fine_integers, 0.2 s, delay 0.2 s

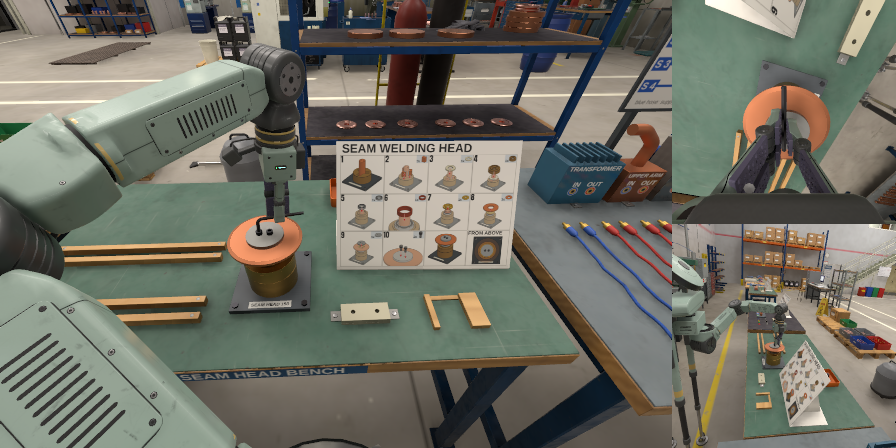R 693 79 194, -1 9 -100, -97 -25 -2, 5. Base. Head -4 40. Camera 241 -5 538, 76 -5 -64, -6 -100 0
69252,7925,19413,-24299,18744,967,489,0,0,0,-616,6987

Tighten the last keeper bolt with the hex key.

66505,8496,19646,-16707,26187,272,0,14,2,-3,-644,6990
